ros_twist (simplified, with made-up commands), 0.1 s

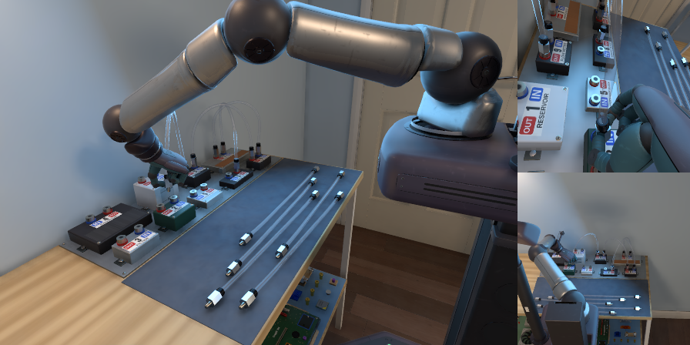R 662 128 89, 28 -3 -96, -39 -92 -9, 5, tips 21 32 108, 18 60 108, 7 45 63, -10 43 56, -22 42 51. Base. Camera 85 650 451, 46 -79 -40, -87 -49 -3

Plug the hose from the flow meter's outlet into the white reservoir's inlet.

twist: {linear: {x: 0.153, y: -0.006, z: 0.027}, angular: {x: -0.32, y: -0.50, z: 0.36}}
gripper: {position: 0.000}
thumb: {thumb_x: 0.000, thumb_y: 0.000, thumb_z: 0.000}
index: {index_x: 0.000, index_y: 0.000, index_z: 0.000}
middle: {middle_x: 0.000, middle_y: 0.000, middle_z: 0.000}
ring: {ring_x: 0.000, ring_y: 0.000, ring_z: 0.000}
little: {little_x: 0.000, little_y: 0.000, little_z: 0.000}
cmd_vel: {linear: {x: 0.000, y: 0.000}, angular: {z: 0.00}}
